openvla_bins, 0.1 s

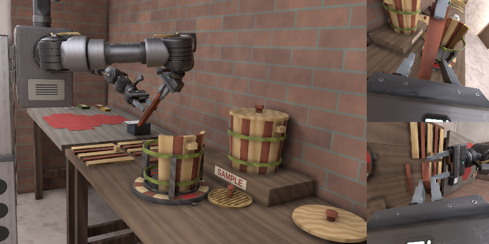R -98 -117 1547, -50 64 58, -54 -76 37, 14. L -158 -64 1612, 64 56 -53, -68 10 -72, 62. Base. Camera 1311, 6 -98 -20

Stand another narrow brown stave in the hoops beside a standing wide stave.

131 125 124 135 115 115 0 128 130 134 130 119 139 143 128 128 128
